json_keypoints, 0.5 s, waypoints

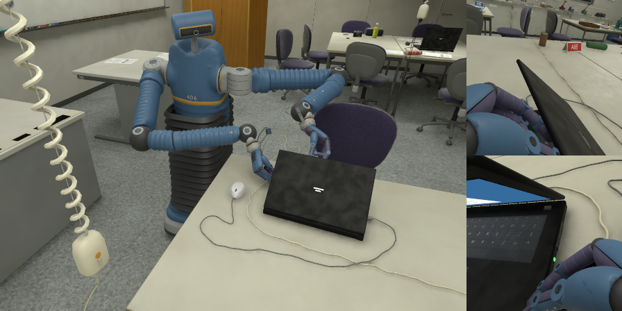R 447 563 778, -11 80 -58, 95 -9 -31, 0, tips 16 32 144, 17 48 141, 3 34 81, -9 31 71. L 493 694 913, 80 -6 -60, -7 -100 1, 18, tips 14 -17 144, 15 -66 142, 6 -35 81, -9 -31 70. Camera 1554 717 1525, -82 -27 -51, -32 95 1
{"right": {"points": [460.7, 466.6, 847.6, 437.7, 564.1, 780.7, 456.6, 562.3, 774.5], "thumb": [15.6, 32.5, 143.8], "index": [16.7, 48.5, 141.3], "middle": [2.8, 34.2, 80.5], "ring": [-8.7, 31.1, 70.6]}, "left": {"points": [397.3, 700.9, 985.3, 491.6, 674.5, 913.4, 494.3, 712.5, 913.0], "thumb": [14.1, -17.3, 144.3], "index": [15.1, -66.4, 141.6], "middle": [5.5, -34.5, 81.5], "ring": [-8.7, -31.4, 70.3]}}

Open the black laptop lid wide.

{"right": {"points": [460.2, 468.2, 841.5, 435.9, 565.1, 774.2, 456.4, 563.1, 767.4], "thumb": [14.7, 31.8, 143.7], "index": [14.4, 64.0, 146.3], "middle": [-1.3, 34.1, 81.2]}, "left": {"points": [470.4, 696.6, 1045.2, 562.4, 671.6, 970.0, 564.8, 708.9, 969.8], "thumb": [19.2, -11.6, 142.3], "index": [15.7, -65.9, 141.5], "middle": [6.1, -34.5, 81.6], "ring": [-8.8, -31.7, 70.2]}}
